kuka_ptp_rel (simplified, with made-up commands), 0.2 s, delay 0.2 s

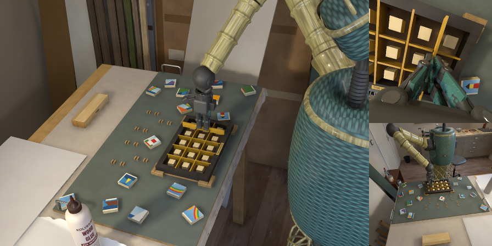R joints 137 41 25 128 -80 -47 64, 584 -247 994, 5 0 -100, 1 -100 0, 3. Torso joints 716. Base. Camera 86 961 2073, 34 -70 -63, -92 -38 -8

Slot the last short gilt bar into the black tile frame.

PTP_REL {A1 -0.61, A2 0.21, A3 0.16, A4 -0.09, A5 -0.67, A6 0.00, A7 0.33}
GRIP(0.0)
